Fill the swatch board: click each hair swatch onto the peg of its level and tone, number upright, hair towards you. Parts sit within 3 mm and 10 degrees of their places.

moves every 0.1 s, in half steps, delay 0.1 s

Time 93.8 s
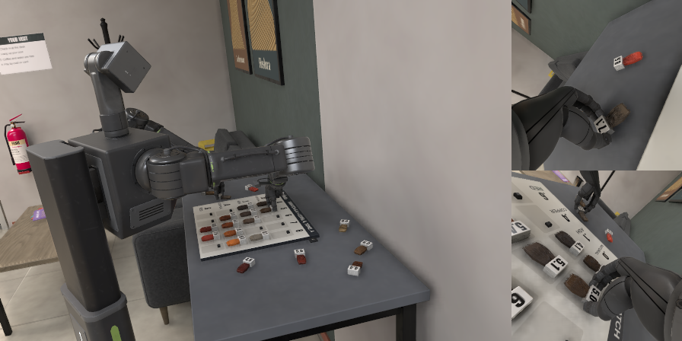C518 R499647588500600501479499598022t513520604i521555605m505555605r491536547l482535543e515575497 L446649637499600500477500403026t513483605i520444606m506446606r491466555l482467550e377565628

Lt502480494i498507497m499509495r500500499l501500499
R502522496 L503490500t503469489i498512495m499513493r500500497l501500498
R502514496 L503478500t503467488i498514495m499515493
R502504496 L503460500i498515494m499516492l501500498
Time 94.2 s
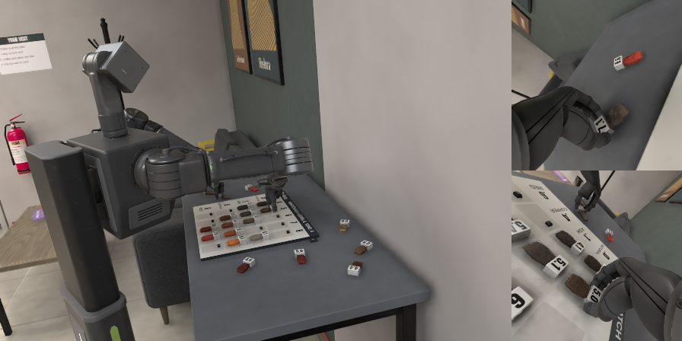C518 R499647588500600501479499598022t512519604i519554604m505554604r491536547l482535543e515576497 L446649637500600500477500403023t513481604i520446605m506447605r491466554l482467549e378565628

R500498494 L500450500r500500498l501500498
R499494496 L500448500i498515495r500500498
R499492496 L499454499t504468488i498514495r500500498l500500498
L500468497
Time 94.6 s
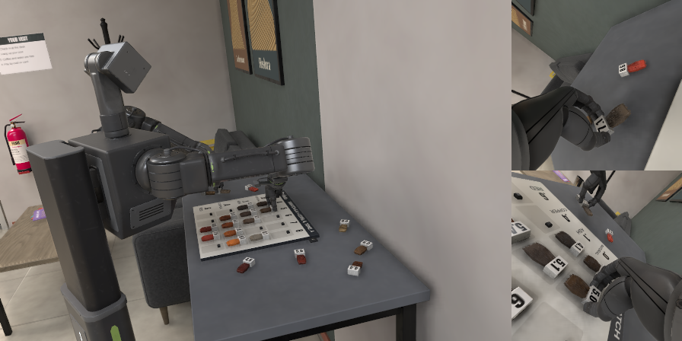C518 R499647588500600500479500598022t512520604i519554604m505554604r491536547l482535543e515576497 L446642638499600500477500403022t512481604i520447605m507447605r491466551l483467547e375562628

Lr500500498l500500498
Rm500485493
R500496497
Lr500499498l500499499
